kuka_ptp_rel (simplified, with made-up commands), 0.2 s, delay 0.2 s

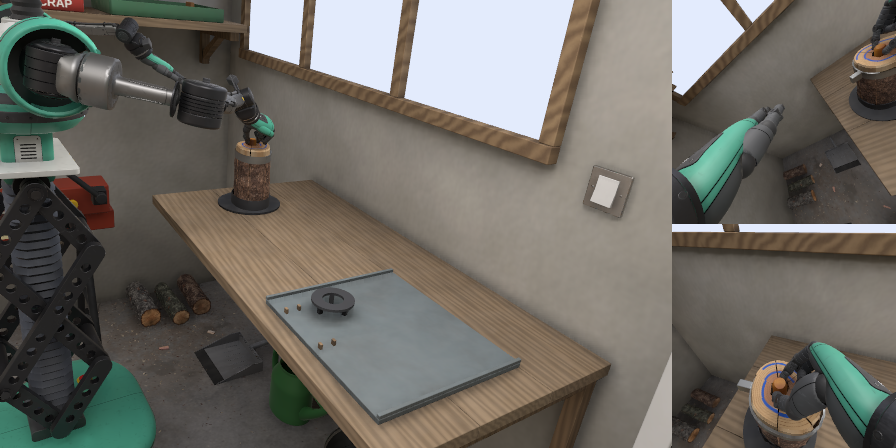R joints 81 29 -91 84 57 -38 82, 597 34 213, 2 57 -82, 100 -2 1, 10, tips 15 29 124, 15 64 125, 7 45 63, -10 43 56, -22 42 51. L joints 43 92 -35 131 68 -69 50, 414 324 296, 0 0 -100, -99 -11 0, 30, tips 55 -104 74, 27 -143 97, 4 -154 102, -18 -145 97, -40 -123 85. Torso joints 379. Base. Camera -167 -1454 643, 56 74 -38, 82 -56 11

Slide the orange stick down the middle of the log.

R: PTP_REL {A1 1.61, A2 1.93, A3 1.24, A4 1.55, A5 2.91, A6 -1.71, A7 -2.15}
R: GRIP(15.6)
R: SET_thumb({thumb_x -0.1, thumb_y -3.4, thumb_z 0.1})
R: SET_index({index_x 0.0, index_y 3.6, index_z 0.1})
R: SET_middle({middle_x 0.0, middle_y -0.5, middle_z 2.5})
R: SET_ring({ring_x 0.2, ring_y -0.3, ring_z 2.2})
R: SET_little({little_x -0.2, little_y -1.0, little_z 2.0})
L: PTP_REL {A1 0.00, A2 -0.12, A3 0.01, A4 -0.07, A5 -0.05, A6 -0.08, A7 -0.03}
L: GRIP(29.3)
